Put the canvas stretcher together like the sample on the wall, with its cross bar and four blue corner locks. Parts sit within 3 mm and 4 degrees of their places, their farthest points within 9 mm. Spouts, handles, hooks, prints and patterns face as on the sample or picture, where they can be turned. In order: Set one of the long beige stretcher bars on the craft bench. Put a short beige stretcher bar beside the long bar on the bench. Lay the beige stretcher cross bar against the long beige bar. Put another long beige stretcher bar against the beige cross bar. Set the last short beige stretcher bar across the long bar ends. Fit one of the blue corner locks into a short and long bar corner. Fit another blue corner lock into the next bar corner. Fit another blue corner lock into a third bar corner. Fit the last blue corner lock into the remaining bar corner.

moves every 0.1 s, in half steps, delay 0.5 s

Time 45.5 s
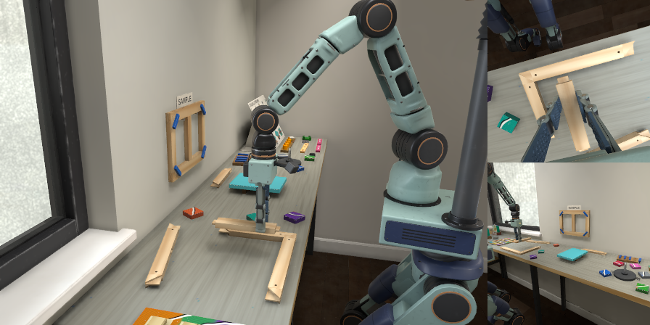C517 R511616502500600500475500403033e573485505

hold
hold
hold
hold
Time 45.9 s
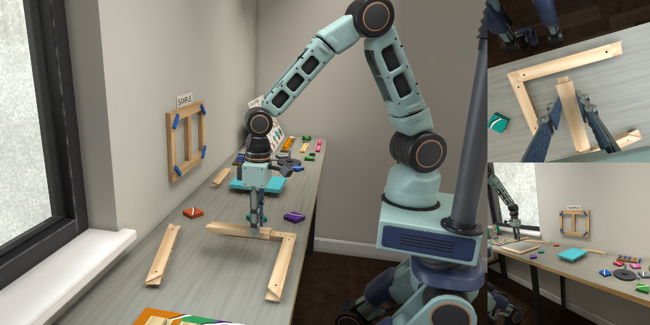C517 R507616495500600500475500403033e569485498

hold
R502514499
R503530498
R505552497
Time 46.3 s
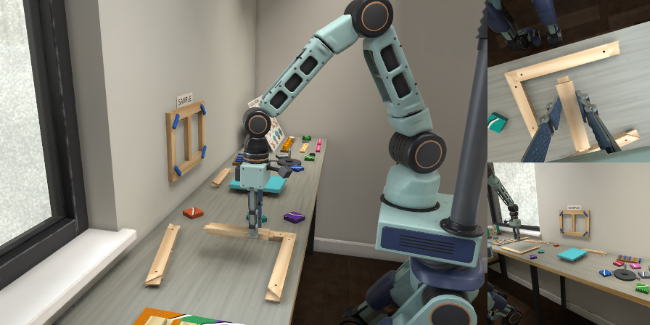C517 R506616494500600500475500403033e569485497

R505564497
R505562497
R503552498
R502538499
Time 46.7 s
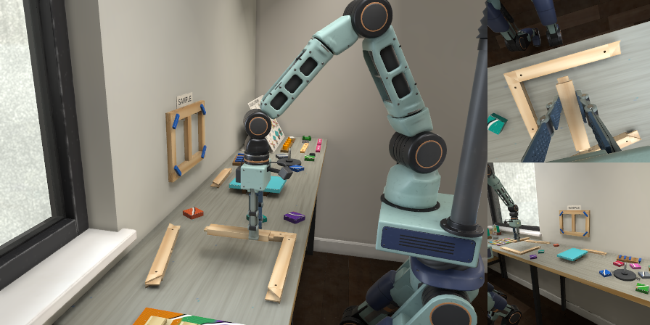C517 R507619494501600500475500403033e567486497

R500528500
R500516500
hold
hold
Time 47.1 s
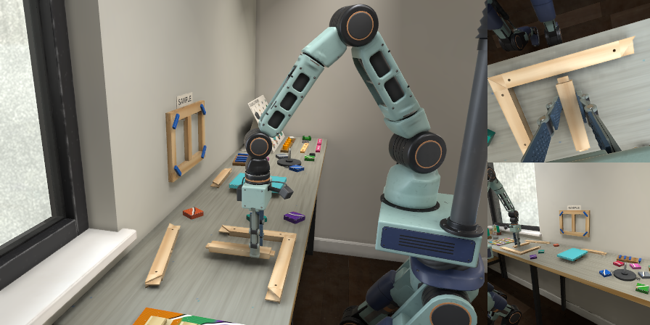C517 R508631494501600500475500403033e560490496

R502504499
R503502498
R508502498
R511502496
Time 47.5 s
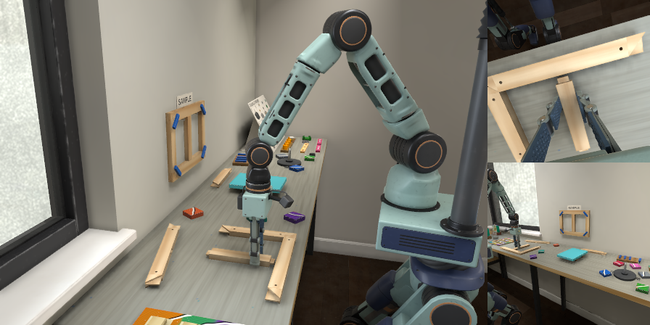C517 R508635494500600500475500403033e556493496

R513502495
R511502496500500500518
hold
R504502500
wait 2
